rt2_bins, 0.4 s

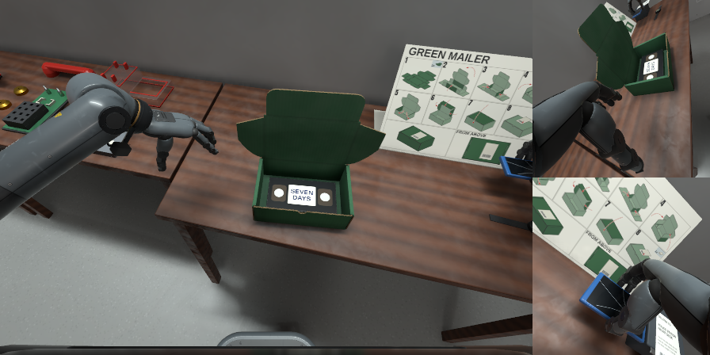R 545 -688 99, 0 0 -100, 98 -21 0, 60, tips 17 6 124, 27 83 125, 6 83 124, -16 82 121. L 521 183 167, 1 0 -100, -49 87 -1, 96, tips 17 15 121, 29 -109 122, 6 -109 124, -18 -109 120. Base. Head 0 54. Camera 123 0 639, 58 0 -81, 0 -100 0

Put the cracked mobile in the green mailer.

0 111 179 134 128 128 128 134 128 128 128 128 128 128 128 128 128 128 128 128 128 128 128 128 128 128 0 128 128 128 128 128 128 128 128 128 128 128 128 128 128 128 128 128
